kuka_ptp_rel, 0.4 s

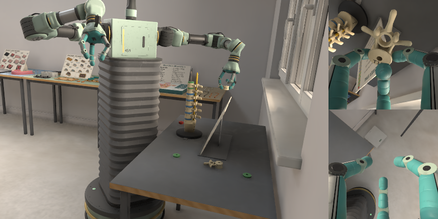R joints 88 60 -67 123 106 -120 -139, 527 -328 436, 57 -14 -81, -49 -85 -20, 44, tips 0 -30 147, 26 15 147, -26 15 147. L joints 71 88 -76 107 125 -87 -30, 387 457 269, 12 -25 -96, -28 92 -28, 33, tips 0 25 136, 23 -17 148, 18 11 95. Torso joints 448. Base. Camera 1597 -572 523, -86 45 -25, 45 89 5

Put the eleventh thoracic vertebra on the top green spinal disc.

R: GRIP(44.1)
L: PTP_REL {A1 7.99, A2 -5.41, A3 5.51, A4 5.69, A5 16.40, A6 -21.42, A7 -0.45}
L: GRIP(18.6)
